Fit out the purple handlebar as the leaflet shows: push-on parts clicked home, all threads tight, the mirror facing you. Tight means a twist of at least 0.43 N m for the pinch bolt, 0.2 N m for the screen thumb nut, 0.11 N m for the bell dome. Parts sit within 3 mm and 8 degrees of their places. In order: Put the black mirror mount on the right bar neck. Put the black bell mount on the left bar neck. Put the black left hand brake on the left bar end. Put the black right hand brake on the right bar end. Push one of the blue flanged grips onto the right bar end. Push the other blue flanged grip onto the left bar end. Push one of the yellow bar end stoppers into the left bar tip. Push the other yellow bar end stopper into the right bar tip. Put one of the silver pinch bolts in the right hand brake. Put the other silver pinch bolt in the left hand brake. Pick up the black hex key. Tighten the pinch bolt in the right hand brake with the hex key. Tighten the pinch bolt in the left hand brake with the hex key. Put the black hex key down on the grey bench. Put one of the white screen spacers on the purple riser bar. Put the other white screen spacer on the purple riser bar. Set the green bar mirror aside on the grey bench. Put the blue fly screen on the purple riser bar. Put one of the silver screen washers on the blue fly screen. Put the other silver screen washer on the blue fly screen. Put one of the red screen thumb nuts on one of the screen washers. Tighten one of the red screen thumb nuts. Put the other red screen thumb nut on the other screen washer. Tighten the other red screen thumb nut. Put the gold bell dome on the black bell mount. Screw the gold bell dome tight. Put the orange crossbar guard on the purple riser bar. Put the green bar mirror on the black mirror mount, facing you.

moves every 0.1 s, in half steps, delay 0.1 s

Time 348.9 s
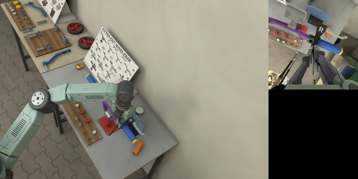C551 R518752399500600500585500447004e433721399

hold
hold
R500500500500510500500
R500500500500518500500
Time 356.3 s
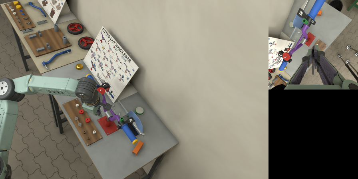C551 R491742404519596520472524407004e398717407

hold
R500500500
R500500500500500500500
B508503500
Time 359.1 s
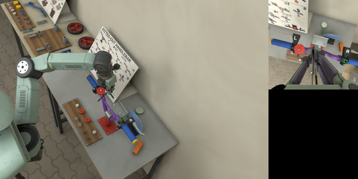C551 R502741440516597517580497441004e409715438

R463498515480410493500e480504498
R463500518480408496500e479500497
R464498519481410497500e484504500
R465502522482410500500e489510504
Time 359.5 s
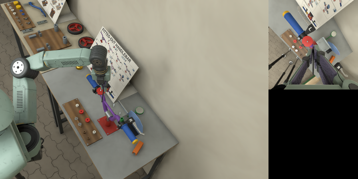C551 R495740443512599512599489496004e404715438

R465504528485410502500e492514506
R465506531485412505500e490502499
R468510530486416507500e490498496
R475516526490430505500e491500498
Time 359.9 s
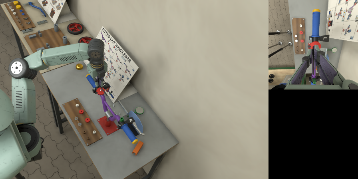C551 R486741449504600504576494565004e402717438

R481520521493448505500e490502499
R489514512496468505500
R493508508499482502500
R497504503500492500500
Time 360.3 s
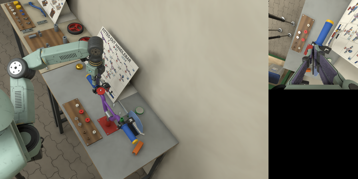C551 R483745453500600500549500587004e400717438

hold
hold
hold
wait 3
R501512498500492500500
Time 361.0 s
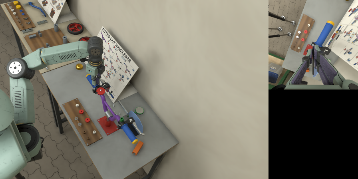C551 R483745453500600500547500588004e400717438

R501524498500486500500
R501524498498486499500
R502516501498492499500
R500512500
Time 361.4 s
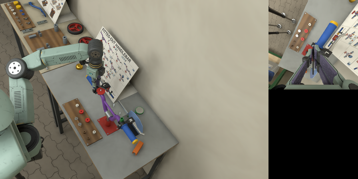C551 R483749453500600500540500592004e399717438

R500510500
R500506500500506500500
R500502500500512500500
R501502498500516500500
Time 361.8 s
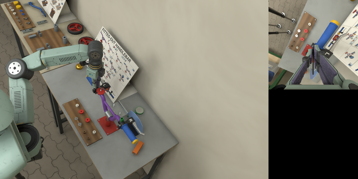C551 R483751453500600500541500591004e398718438

R501504498500516500500
R500502500500510500500
hold
R500500500
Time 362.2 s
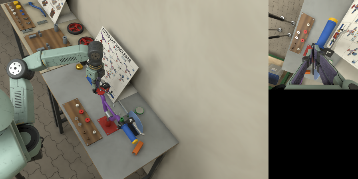C551 R483751453500600500550500587004e399720439

R500500500501500498500
hold
hold
R498500499500548500500
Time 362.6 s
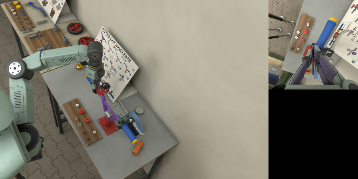C551 R483751453500600500550500587004e398720439

R497500497500598500500
R497500497500618500500e505528515
R496500499500616500500e503518508
R496500499500620500500e497504500
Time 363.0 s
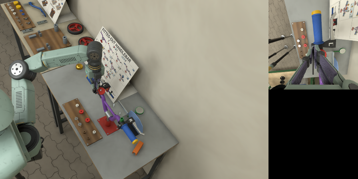C551 R482751452500600500593500537004e399724441

R496500502500618500500e497502500
R496500502500618500500e497500500
R497500503501618498500e494492495
R497500503501620498500e496500499
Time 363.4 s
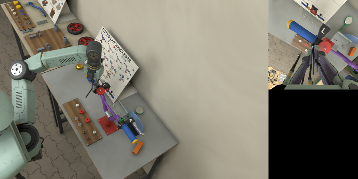C551 R481751452500600499593500463004e399725442

R499500504501618498500e497500500
R500500506500620500500e500500500
R500500506500618500500e500502500
R502500507501620498500e498498499
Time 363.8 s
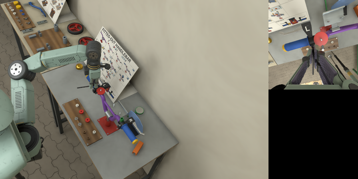C551 R480751453499600500521500402004e398725441

R503500505500620497500e500506503
R505500504498620499500e502502501
R506500505500620500500e504500501
R506500502501616498500e503498500
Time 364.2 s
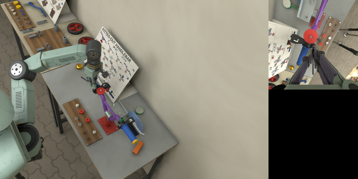C551 R481751454499600500437499422004e399725442

R507500501500616497500e501496498
R507500501498618499500e504502501
R508500499500620500500e506496500
R507500498500620500500e507506504
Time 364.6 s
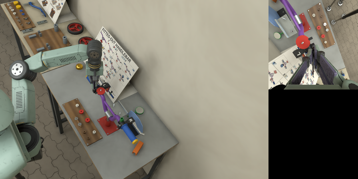C551 R482751455500600500400500498004e399725442

R507500495498616499500e502500501
R505500497498616499500e506508505
R504500495498610499500
R503500497500572500500
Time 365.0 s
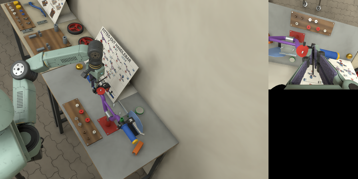C551 R483751454500600500433500574004e400726442

R501500498500528500500
R501500498
hold
R501500498498498499500
R500496500498494499500
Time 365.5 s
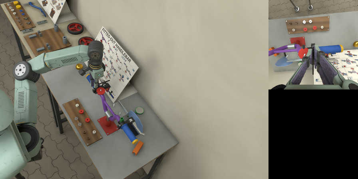C551 R483751454500600500450499587004e402729444

R499492502500482500500
R499490502500442500500
R497494503500404500500e484460478
R496498505500386500500
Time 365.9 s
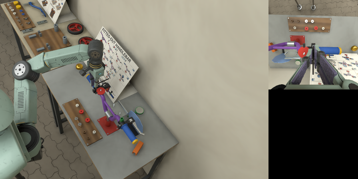C551 R483750454500600500434500575004e401726443

R495498503500384500500
R493500502501382498500e488484489
R492500501501382498500e492504501
R496500499500382500500e494504500
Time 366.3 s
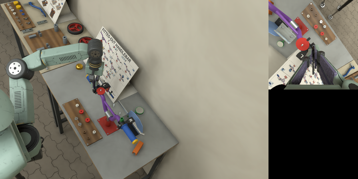C551 R482750455500600500400500500004e398719438

R495500496500380500500e497502500
R495500496500382500500e496504502
R495500496500382500500e496500499
R498500496500380500500e497502500
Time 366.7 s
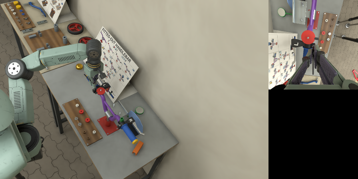C551 R481750454500600501435500424004e397720439

R500500494500380500500e499504502
R500500494500382500500e498500499
R500500494500384500500e498498499
R501500496500382500500e500500500
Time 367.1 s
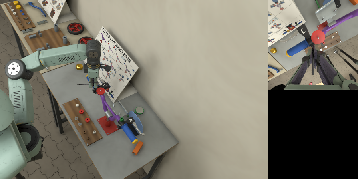C551 R480750453500600500517500402004e397720438

R504500495498380499500e502500501
R505500497500382500500e503500500
R505500497500380500500e504500501
R504500498500384500500e504500501
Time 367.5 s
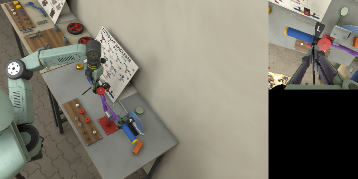C551 R481750452500600500587500450004e397720438

R506500500500380500500e505504504
R506500500500380500500e506496500
R507500501500380500500e504500501
R505498504500382500500e503498500
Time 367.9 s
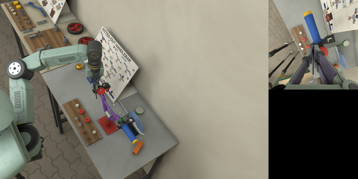C551 R482750452500600500594500534004e398720439

R505500504500390500500e503500500
R502500504500432500500
R500500500500474500500e502502501
R500500500
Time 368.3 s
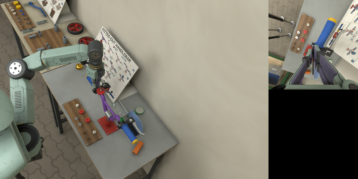C551 R483750453500600500548500588004e399719439

hold
R500502500e497496497
R500502500e494488492
R500504500
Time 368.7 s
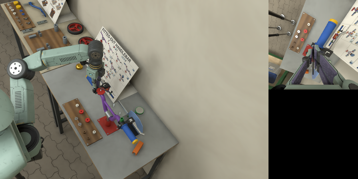C551 R483750453500600500545500589004e399719439

R500504500
R500506500500506500500
R498504499500510500500
R500504500500508500500
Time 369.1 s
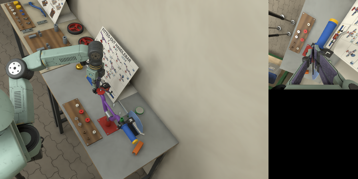C551 R483751453500600500547500588004e398718438

hold
hold
hold
R498500499500548500500
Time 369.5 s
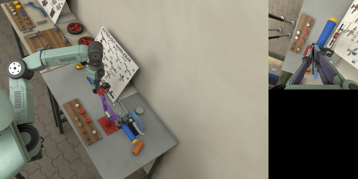C551 R483751453500600500550500587004e398719438

R497500497500598500500
R495500496498616499500e504532517
R494500498498616499500e499520510
R496500499500618500500e494504500
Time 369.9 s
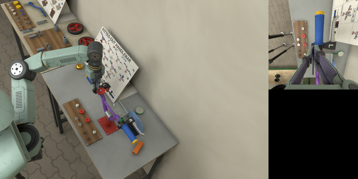C551 R482751452500600500588500547004e399724441

R494502500500616500500e497504500
R494500500500618500500e496500499
R496500502500618500500e497502500
R496500505500620500500e497500500
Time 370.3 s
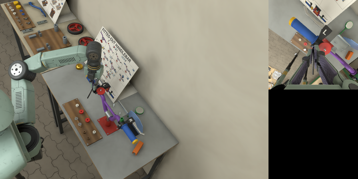C551 R481752452500600500593500463004e398725441

R496500505500620500500e495494496
R498500506500616500500e498500499
R499500504500618500500e498500499
R500500506500620500500e500500500
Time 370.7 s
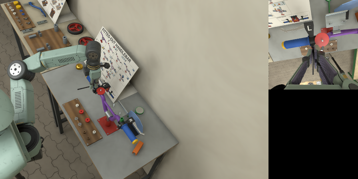C551 R480752453500600500532500405004e398725441

R500500506500620500500e502502501
R503500505500618500500e503498500
R503500505500620500500e503502503
R505500504500616500500e503498500
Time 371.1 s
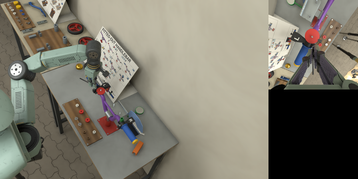C551 R480752454500600500456500410004e398725441

R506500502500618500500e504500501
R506500502501616498500e503500500
R506500500501620498500e503504503
R506500500500618500500e506502502
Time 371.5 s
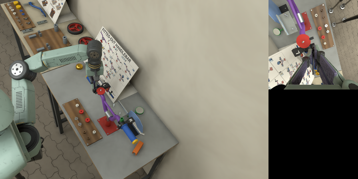C551 R481752455500600500401500486004e399725442

R507500498500620500500e506496500
R505500497500618500500e504502501
R504500495501612498500
R503500497500572500500
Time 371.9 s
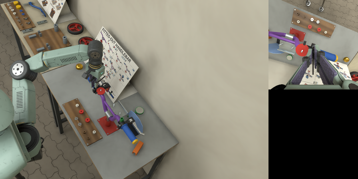C551 R483752454500600500425500566004e400725442

hold
hold
hold
R500496500500494500500
